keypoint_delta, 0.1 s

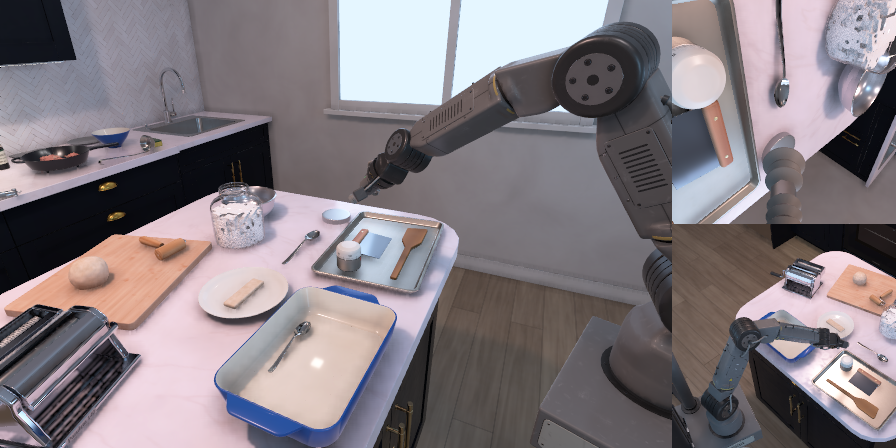R 33 352 871, -54 70 47, -76 -65 9, 40. Base. Camera 542, -1 43 90, 100 2 0

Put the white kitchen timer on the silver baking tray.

R508488491492491509496486506 B500500500
